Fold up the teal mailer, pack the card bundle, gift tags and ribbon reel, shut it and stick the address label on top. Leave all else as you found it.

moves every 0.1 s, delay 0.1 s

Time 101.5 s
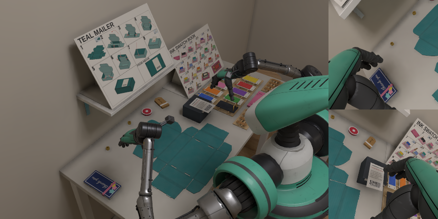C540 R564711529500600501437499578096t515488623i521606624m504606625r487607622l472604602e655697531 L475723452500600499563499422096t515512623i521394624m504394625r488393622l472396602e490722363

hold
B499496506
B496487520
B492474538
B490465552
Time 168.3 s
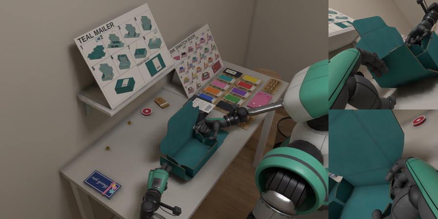C540 R543764513444535425421502561039t515509611i515582613m506544574r490540566l479539560e670725534 L503763455519570568482571432042t515482624i524424625m506425625r491460566l479461560e553746359

L519507528500503500500
Rt493499500 L519505528500507500500
L517502526498510501500e488499515
Ri495502500 L514500523495512502500e482495514
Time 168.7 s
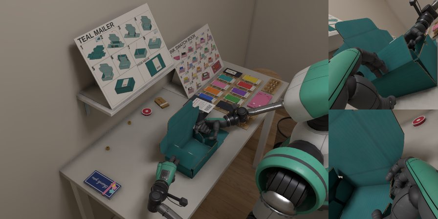C540 R543764513444535425421502561039t515509611i515582613m506544574r490540566l479539560e670725534 L512764466524571566476571434043t515482624i523423625m506425625r491460566l479461560e552748364

Rt492499499 L510498518493513503500
L510499515490512504500
L508499513488511506500
L507499512487511507500
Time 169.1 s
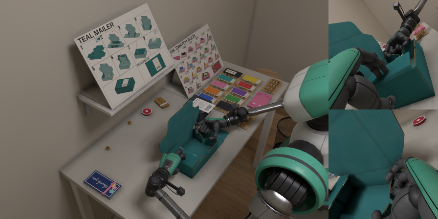C540 R543764513444535425421502561039t515509611i515582614m506544574r490540566l479539560e670725534 L517763471530580552460560431042t515482624i524424625m506424625r491460566l479461560e543744369

Rt492499499 L506500512487509507500
L507502511487508508500
L505502509491506506500
Rt492498499i494503499 L501501505495503503500
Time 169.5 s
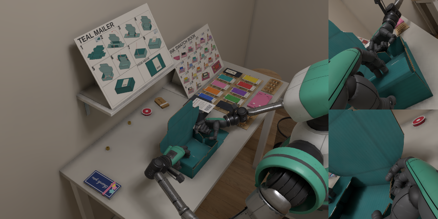C540 R543764513444535425421502561040t515508611i515582614m506544574r490540566l479539560e670725534 L520764474526590535446544428042t515482624i524424625m506424625r491460566l479461560e537740375

Lm501500501
hold
hold
L499504502497500502500t500495500i500505500m500501500
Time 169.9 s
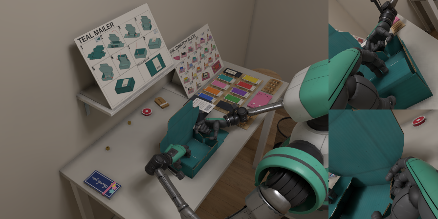C540 R543764513444535425421502561041t515507611i515582613m506544574r490540566l479539560e670725534 L520764474526591534445542428043t515482624i524424625m507423626r491460566l479461560e537740375

Rt492498500 L499506503493500505500i500510500
Rt492498499i494504500 L500507503491500506500t500495500i500507500
Ri495504500 L500507503490500507500i500501500m499503499
Rt492498499 L500510503488500508500t501493499i500500499m499504499r500500498l500500499
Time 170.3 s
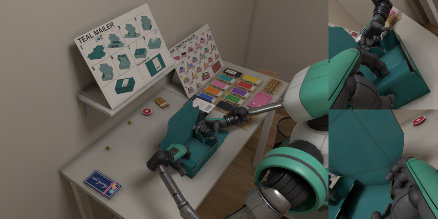C540 R543764513444535425421503561042t515507611i515582613m506544574r490540566l479539560e670724534 L520766474518596523442529424036t515478624i524429626m507425626r491460566l479461560e534738376

L500512503486500510500t501492499i500502500m500506499l500500498
Rt492497499 L499512503486500511500i500503499r500500497l501500497
L499511503486500510500i499504499
L499509502488500508500t500494499i499505499m500503500r499499498l500499498
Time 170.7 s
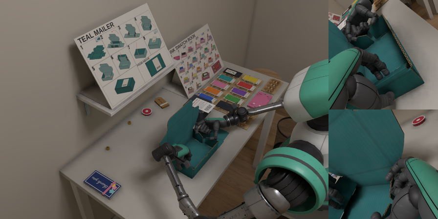C540 R543764513444535425421503561043t515505611i515582613m506544574r490540566l479539560e670724534 L519770474503600504440505420028t516474624i524431625m507430625r491460563l479461557e531735380

L498507501491500506500t500493499m500503500r499499498
L498505501495500504500t500492498i500504500m500504499l500499498
Lt500491498i500504500m500504499r500499498
Lt500491498i500505500m500505499
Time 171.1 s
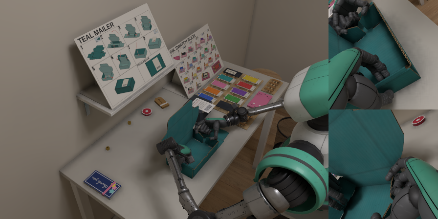C540 R543764513444535425421503561044t515505611i515582613m506544574r490540566l479539560e670724534 L519771473497600496440494420021t515470623i523434625m507433624r490459561l478460555e530734382

Lt500490497i500505499r500500498l500500499
Lt501488497i500506499m499505499l500500499
Ri495503499 L498503501t501487496i499507498m499506498
L497503500499500500500t501486496
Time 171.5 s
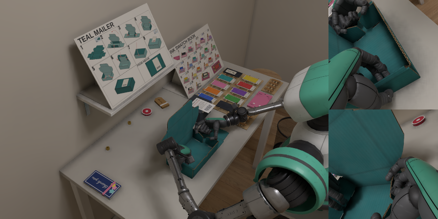C540 R543764513444535425421503561044t515505611i515582613m506544574r490540566l479539560e670724534 L519771473497600496440494420018t515469623i524436625m506435624r490459559l478460554e530734381

L496503498502500498500t501485496i499508498m500506498
L495502497505500496500t501485496m500507498
Ri495503500 L494501496509500493500t501484495i499510497m500508497
L494501496511500491500t501483495i499512497m500510497
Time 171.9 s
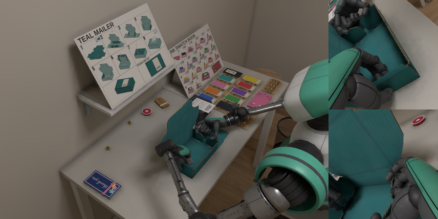C540 R544764513444535425421503561043t515505611i515582613m506544574r490540566l479539560e670724534 L518771473501600502439502421016t515467623i524436625m506435625r490458559l478460554e531735379

L494501496511499491500t501482494i498512496m500511496
L494501496511499491500
L494502496510499491500t501480493i498514496m499512495
L494502496509500492500t502479492r500500499l501499499
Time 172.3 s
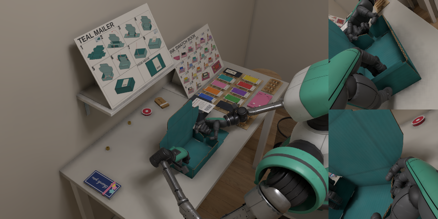C540 R544764513444535425421503561043t515505611i515582613m506544574r490540566l479539560e670724534 L518770472512598517440521423013t515465623i523437625m507437625r490458559l478460554e534737375

Lt502478491i498515495m499513494
L495502498502499497500t502477491i498516495m499514494
Ri494503500 Lt502476490i497517494m499515493l500500499
Ri494503501 Lt502475489r500501499
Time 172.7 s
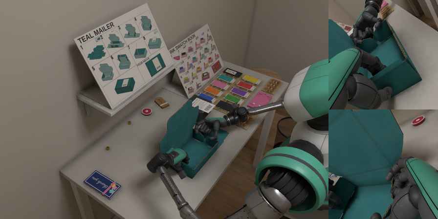C540 R544764513444535425421503561043t515505611i515582613m506544574r490540566l479539560e670724534 L518770472516596522441527424012t515465623i524438626m507438625r490457559l479459553e535738374

L495502498t503474489i497517493m499515493
L494502497503499496500t503473488i498518493m499516492r500500498
L493501496506499494500
L493500495507499493500t503472487i497519492m499517491
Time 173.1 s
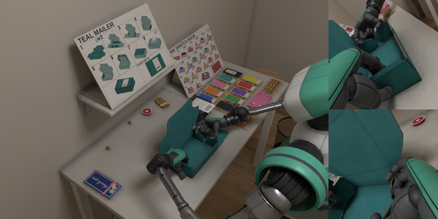C540 R544764513444535425421503561044t514505611i515582614m506544574r490540566l479539560e670724534 L518770472519595525442531425011t515464623i524438626m507437625r490456558l478459552e536739374

Ri495502499 L493500495507499493500t503471486m498518491l500499499
L494500497502500497500
L495500498495499503500
Ri495503499 L495501499494499504500
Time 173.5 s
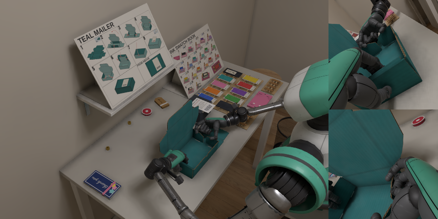C540 R543764513444535425421503561043t514505611i515582614m506544574r490540566l479539560e670724534 L518770471520594527442534426010t515463623i523438626m505437625r490456557l478458551e536739374

L495501499497499501500
Lt504474487i498520491m500518490r500500499
hold
L495501498t503477490i498517493m500516492
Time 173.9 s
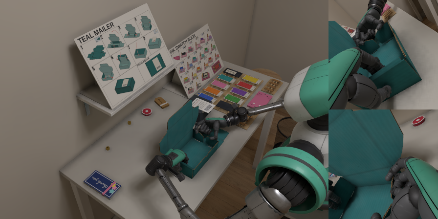C540 R544764513444535425421503561043t515505611i515582613m506544574r490540566l479539560e670724534 L518770471518595525442531425009t515462623i524438625m507438625r490456557l478458551e536739374

L495500498t501490497i499507498m499507498
Lt499500500i499499500m499500500r500501500
L495499498t500501500i499499500m499499500
L496499499499500499500t500502499i499499499m499499499
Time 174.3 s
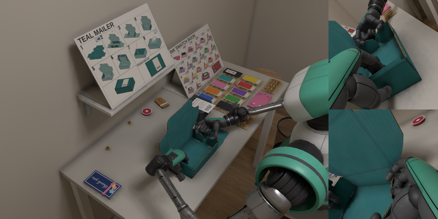C540 R543764513444535425421503561043t514505611i515582613m506544574r490540566l479539560e670724534 L517770471518595525442531424014t515463623i523434626m507434626r490457557l478458551e535739374

L498500502495500503500t500503500i499500500m499500499
L500502505490500507500t500504500i499499499m499499498
L502503507486499510500r500499500
Rt492498500 L503504508485499511500
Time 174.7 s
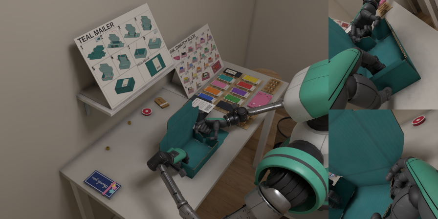C540 R543764513444535425421503561044t515505611i515582613m506544574r490540566l479539560e670724534 L518770472510599513440516421019t514467623i522432626m506432625r490457557l478458551e533736376

L503505508485500511500
L503505507485500510500t500504501i502500500m500499500r500503505l501502504
L502503506490500507500t501499500i501502500m501501500r500504509l501503508
L500502504t502492498i501504499m501503499r500503506l501502505
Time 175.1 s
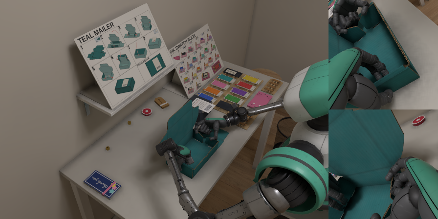C540 R543764513444535425421503561044t515504612i515582613m506544574r490540566l479539560e670724534 L519772473496600494440492420025t514471624i523432625m506431625r490459560l479460555e530734382

Lt502485496i500506498m500506498r500500501l501500500
Li500504499r500500497
Lm500503499r500500497
L498502500t503475491i499507498m500507498r500499497l500500498e498498497
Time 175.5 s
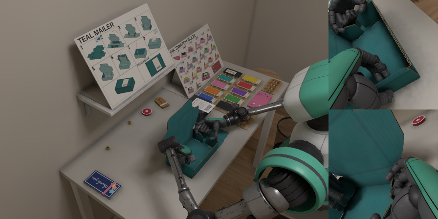C540 R543764513444535425421503561044t515504612i515582613m506544574r490540566l479539560e670724534 L519772473494600493440491421020t515470624i524434625m506435624r490458561l479460555e530734382

L497502499501500498500t504465485i498513496m500512496l500500498
L496502498504500496500t504466485i498513496r500499498l500500498
L496501497507500494500t504467484i498513496m499512495r500500498l500499498
L495501497509499493500m499512495
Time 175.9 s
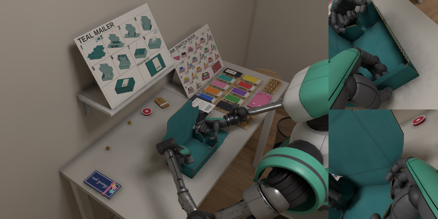C540 R543764513444535425421503561044t515504612i515582613m506544574r490540566l479539560e670724534 L518771472498600498439497421012t515464623i523437624m506437624r490456558l479460552e530734380

L495500497510499491500t504469485
L494500496512499490500i499513496r500501499l500499499
Ri494503500 L494500496512499489500
L494500496511499490500
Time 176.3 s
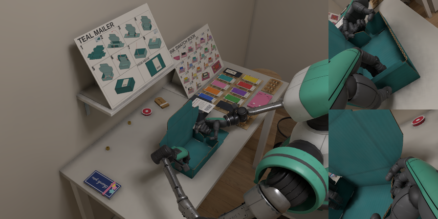C540 R544764513444535425421503561044t515504612i515582613m506544574r490540566l479539560e670724534 L518771472509599513439516422011t515464623i523438625m506438624r490455557l478458551e532736376

L494501497509499491500t505467484i498515495m500514495
L495501497506499493500
L495501498503498496500
Li498516494m499515493
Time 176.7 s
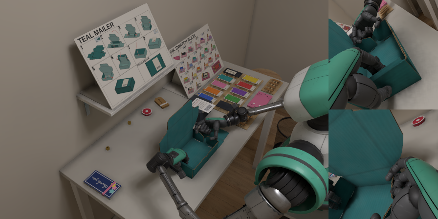C540 R544764513444535425421503561044t515504612i515582614m506544574r490540566l479539560e670724534 L518770472515596522441527424009t515463623i523438625m507438625r490455557l478458551e534737374

Ri494503499
hold
Rt493499499 L496501498502499496500
L495501497505499494500
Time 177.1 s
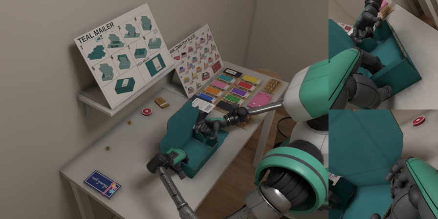C540 R544764513444535425421503561044t515504612i515582613m506544574r490540566l479539560e670724534 L518770472516596523441528424009t515463623i524438625m507438625r490455557l478458551e534738374

L495500496507499492500
L495499496508499492500
L495499497503499495500
Rt492499499 L496500499496499501500
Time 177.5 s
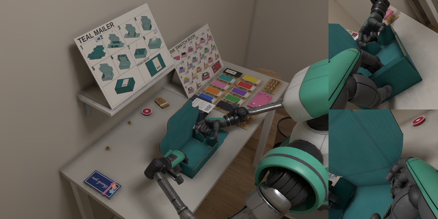C540 R543764513444535425421503561044t515504612i515582613m506544574r490540566l479539560e670724534 L518770471522593530443537427009t515462623i524438625m507438626r490455558l478458551e536739373

L497500500493499503500
Ri494504500 L497500500496499501500
L496501499m498516491
hold
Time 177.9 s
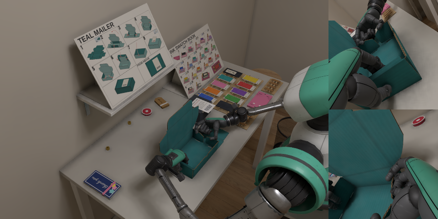C540 R543764513444535425421503561044t515504612i515582613m506544574r490540566l479539560e670724534 L517770471518595525442531425008t516461623i524438625m506438626r490456557l478458551e535738373

Lt504471486m499515492
L496500499t502485494i498508497m500508496
Lt500501500i500499500m501500500r499500500
L497499499m500499500r499500500
Lt500502500i500499500m500499500r501500500
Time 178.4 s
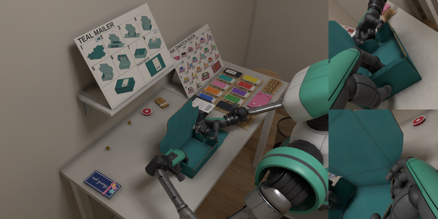C540 R543764513444535425421503561044t515504612i515582614m506544574r490540566l479539560e670724534 L517770471518595525442531425012t515463623i524435626m507435626r489456557l478458551e535738373

L498500502496500502500t500502500i500500499m500500499r501500500
L500502504490500506500t500503500i500499499m500499499
Ri495503499 L502503507486500510500t500507501i500497500m500498499r500501502l500501501
L503504508485500511500t500507501i499497500m499498499r500503504l501502505
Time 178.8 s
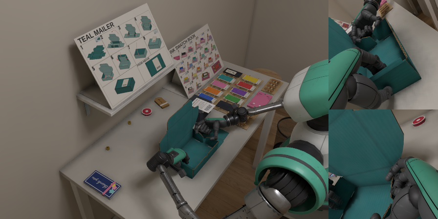C540 R543764513444535425421503561044t515504612i515582614m506544574r490540566l479539560e670724534 L518770472511599513440517422018t515466623i524433625m507432626r490456557l478459551e532736376

L503504508485500511500t500506501i499497500r500502505l500501504
L503505508485500510500r500504507l500501503
L502505506489500508500t500502500i500501500r500503507l501502503
Li500502500r499502509l501502503
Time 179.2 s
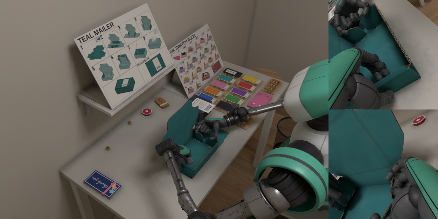C540 R543764513444535425421503561045t515504612i515582613m506544574r490540566l479539560e670724534 L519771473495600493440492421027t515473624i523430625m506431625r490461565l479461556e529733382

Ri495503500 Lt500499500i500501500m500499500r500500504l501500504
Lt501493499i500501500m500502500r500499500l500499502
Lt501486497i500504499m500505499r500500497l500499499
Ri495502500 L498502501t502477492i499510497m500511496r500500497l500500497
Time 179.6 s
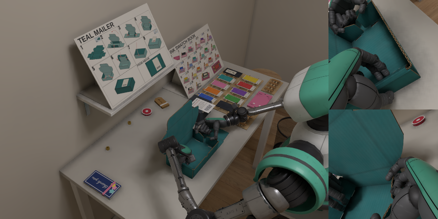C540 R543764513444535425421503561045t515504612i515582613m506544574r490540566l479539560e670724534 L519772473495600493439491421025t515472624i524432625m506432625r490460567l479461559e529733382

L496502499501499499500t504466486i498515495m499515494r500500497l501500497
L495501497503499497500t504465485i498513496r500500497
L494501496506499495500t504465484m499510496r500500497l501499498
L493500495509499492500r500500497l500500498
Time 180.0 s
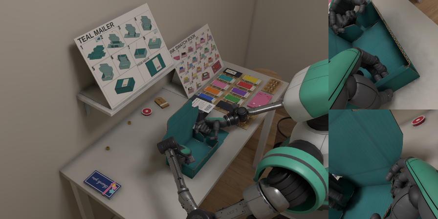C540 R544764513444535425421503561044t515504612i515582613m506544574r490540566l479539560e670724534 L519772473497600496439495421014t515468624i522439623m505439623r489456567l479461556e530733381

L492499495512498491500l500500498
L492499495513498490500i500509497r500501495l500500498
L492499495514498489500l500499498
L492500496513497489500t505466484l500499498
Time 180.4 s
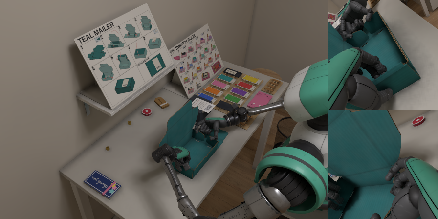C540 R544764513444535425421503561044t515504612i515582613m506544574r490540566l479539560e670724534 L519771472508599511438514423014t514469624i523439623m505440623r489452568l479460553e532736376

Ri494503501 L492500495511497491500i499508497m501508497r501503493
L492501496508497493500t504465484m501507498l500499499
Lt504463483r501503493
Lt503466484i498512496m499512495l500499499
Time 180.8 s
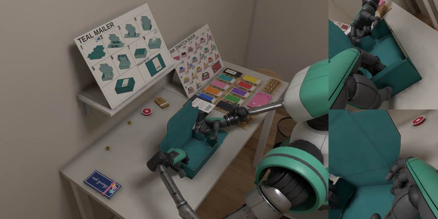C540 R543764513444535425421503561045t515504612i515582614m506544574r490540566l479539560e670724534 L517770471515597521440525424009t516463623i524438624m507438624r489453562l479459552e534737374

Lt503469485i498514495m499515493r500501499l500499499
Ri495503499 Li498515495
L497502500502499496500
L495501496505499494500
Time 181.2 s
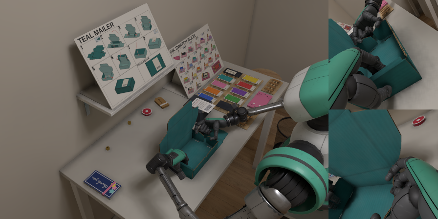C540 R543764513444535425421503561044t515504612i515582614m506544574r490540566l479539560e670724534 L517770471517596522441528424008t516462623i524439624m507439624r489453561l479458551e534737373

Ri494503499 L494500495507499493500
L494500496508500493500e503501495
Ri494503499 L495499497504500496500e500499497
L496500499496499502500t503472486i497516494m498517491
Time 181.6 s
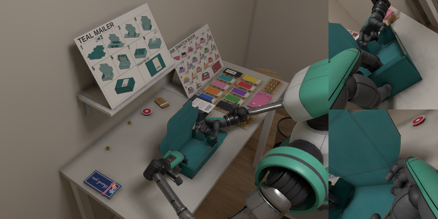C540 R544764513444535425421503561044t515504612i515582613m506544574r490540566l479539560e670724534 L517770470523592531444539427007t516460622i524437625m508437625r489453561l479458551e535738372

L497500500493499504500
L497500500495500502500
L497501499498500500500
Lt503475487i497517493r500501499
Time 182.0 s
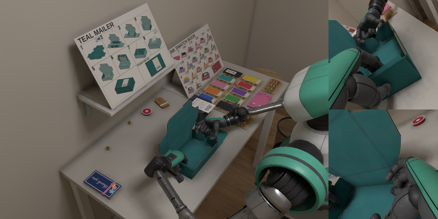C540 R543764513444535425421503561044t515504612i515582613m506544574r490540566l479539560e670724534 L517771470519595525442531425006t516459622i524437625m508438625r489453560l479458551e534737372

Rt491499499 L497500499
hold
Ri494504500 L497504500498500500500t502479490i498515494m498515492
L499510501497500501500t502483492i498513495m498514493
L499515501496500502500t501485494i498511496m498513494r500502499
